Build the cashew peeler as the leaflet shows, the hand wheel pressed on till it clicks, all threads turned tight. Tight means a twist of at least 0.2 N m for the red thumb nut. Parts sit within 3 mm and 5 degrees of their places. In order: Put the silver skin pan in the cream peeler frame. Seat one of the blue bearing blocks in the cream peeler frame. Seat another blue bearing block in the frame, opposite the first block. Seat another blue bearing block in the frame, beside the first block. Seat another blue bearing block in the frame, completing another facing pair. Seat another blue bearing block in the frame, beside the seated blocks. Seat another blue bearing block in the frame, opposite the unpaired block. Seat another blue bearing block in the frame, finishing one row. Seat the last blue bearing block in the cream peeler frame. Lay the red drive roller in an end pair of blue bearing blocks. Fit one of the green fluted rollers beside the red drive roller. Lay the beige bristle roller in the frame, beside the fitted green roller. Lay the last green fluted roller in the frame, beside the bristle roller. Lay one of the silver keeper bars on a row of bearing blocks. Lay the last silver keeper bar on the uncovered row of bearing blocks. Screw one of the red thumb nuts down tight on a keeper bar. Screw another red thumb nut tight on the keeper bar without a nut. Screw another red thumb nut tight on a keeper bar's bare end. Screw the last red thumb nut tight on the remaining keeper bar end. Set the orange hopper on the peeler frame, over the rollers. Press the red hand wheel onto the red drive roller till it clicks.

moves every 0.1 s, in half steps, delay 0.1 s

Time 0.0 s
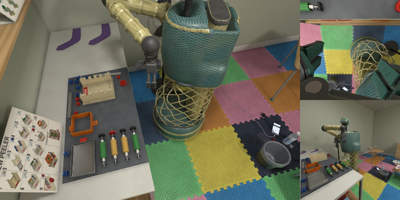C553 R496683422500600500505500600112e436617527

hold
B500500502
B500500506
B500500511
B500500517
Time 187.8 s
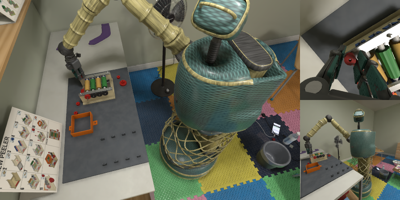C553 R364718470500600500593500464030e455583484

R500500497500382500500
R502500499499382498500
R502500499497382500500e501536587
R500500500498384501500e501540587
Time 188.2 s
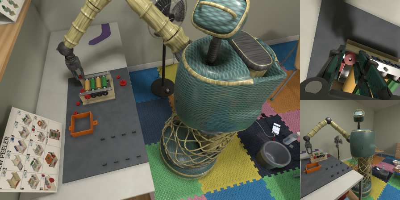C553 R364719470500600501591500542030e455587498

R500500500500384500500
R500500497500384500500e499544568
R500500497498386501500
R501500502498388501500
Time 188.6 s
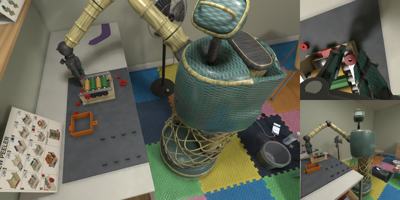C553 R364719469500600501513500599030e455598519

R500500500500388500500e498544551
R500500497500388500500
R500500500500390500500
R502500499500392500500e498540538
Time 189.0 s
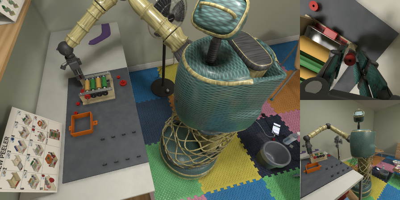C553 R364719470500600500442500581030e455605527

R502498499500394500500
R500500500499394498500
R499500498497394500500e500536528
R502500499498394501500
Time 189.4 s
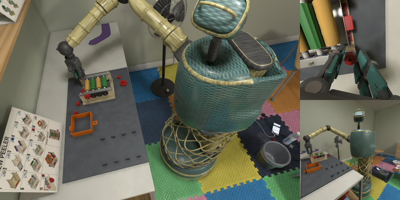C553 R364719470500600501401500513030e454613534

R501500502500406500500e499530521
R502498499500448500500
R500500497
R500498497500498500500
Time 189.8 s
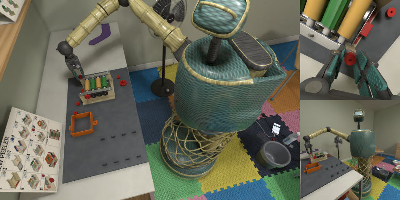C553 R364719470500600500412500452030e454619538

hold
hold
R500500500500546500470
R502498499501592502500e502474483
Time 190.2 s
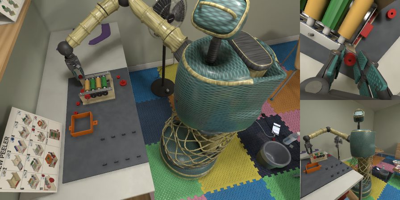C553 R364719470500600500413500451030e454619538

R500496497501606502500
R500496497500606500500
R500496497500606500500e501466473
R500496497502608499500
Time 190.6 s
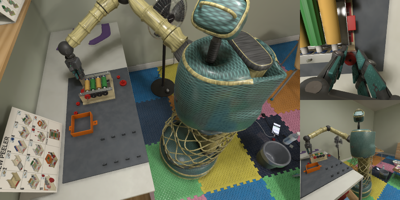C553 R364719470500600500403500523022e455613533

R500496497502608499500e499464464
R500496497502610499500
R500496497500612500500e500460456
R500496497502612499500
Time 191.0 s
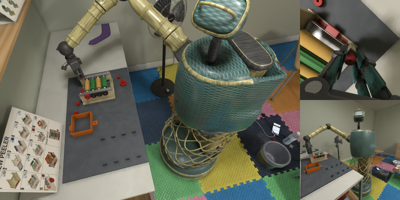C553 R364719470500600500451500587022e455605526

R499496498502612499500e500458446
R499496498502614499500
R499496498503616500500e501456435
R499496498503618500500
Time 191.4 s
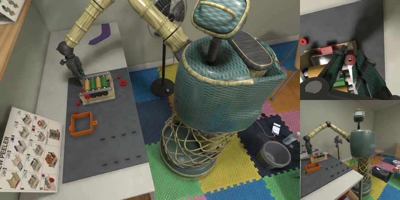C553 R364719470500600499545500589022e455593511

R500496500503618500500
R500496500503616500500e500464418
R500496500503616497500
R500496500503618497500e499472410
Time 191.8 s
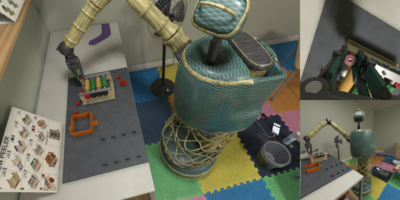C553 R364719470499600499595501531022e455587499

R502496499503618497500
R503496500503618497500
R503496500503602497500e497488417
R503496500503556497500
